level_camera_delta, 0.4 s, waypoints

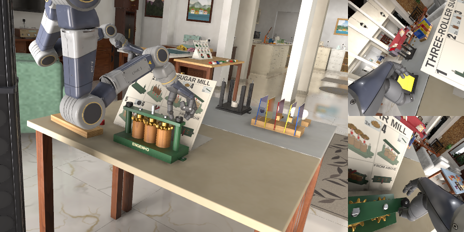R 52 321 1034, 0 100 0, 93 0 36, 42, tips 15 18 124, 24 75 125, 6 75 125, -10 40 65, -21 39 59. L -151 240 1520, 19 94 28, -92 27 -27, 50, tips 15 -14 125, 24 -79 125, 6 -79 125, -10 -41 66, -21 -39 60. Base. Camera 479, 3 30 95, 99 -10 0

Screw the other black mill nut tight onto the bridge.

R500499498500501499501t500500500i500501500m500501500r500501500l500500500 L500499499500500500499t500499499i500500500m500500500r500500499l499500500 B500500501
